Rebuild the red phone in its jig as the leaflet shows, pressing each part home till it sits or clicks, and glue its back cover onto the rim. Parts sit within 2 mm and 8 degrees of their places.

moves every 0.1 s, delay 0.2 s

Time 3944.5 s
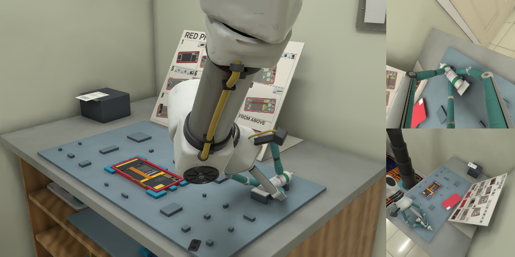C520 R542594423553567553453575453030t500478700i519511700m483510699e511481322

Rt500514495i481490492m519489493
Ri481490492m519490492
Ri482491493m518492493
Rt500510497
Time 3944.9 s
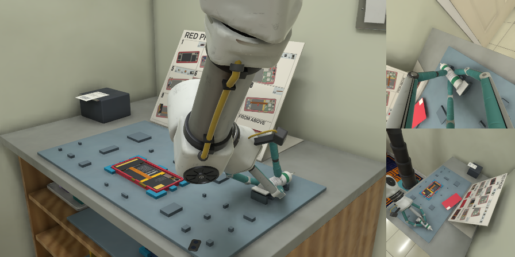C520 R542594423553567553453575453021t500484698i515508699m485507699e511481322

Rt500511497i481491493m519492493
Rm520492493
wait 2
Rt500510497i482492493m519494493
hold
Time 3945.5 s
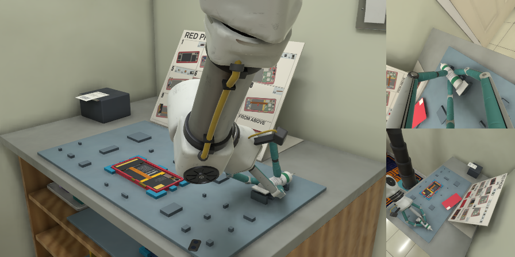C520 R542594423553566553453575453020t500485698i515508699m485507699e511481322

R498501499t500509498m518494494
hold
hold
R499499499
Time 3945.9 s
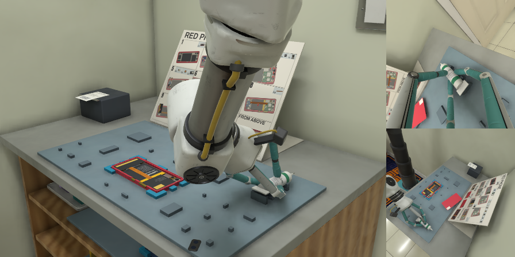C520 R542594423553566553453575453020t500485698i516508699m485508699e511481322

R499497499t500508498i483494494m517495494
R499494499t500507498i484494495m516496495
R498491500t500506498i485495495m515496495
R498489500t500504499i486495496m514497496
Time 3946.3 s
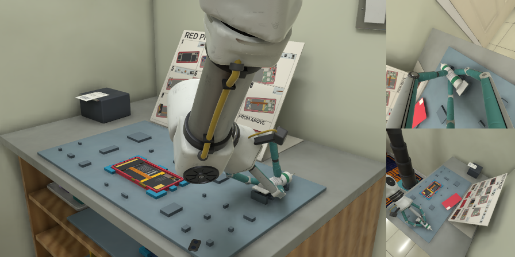C520 R542594423553567553453575453020t500485698i516508699m485508699e510480322

R498487501t500505498i482494493m517495494e502494501
R499486500t500512496i474489489m525490490e502492500
R499486501t500513496i472488488m527489489
R499486500t500512496i472488488
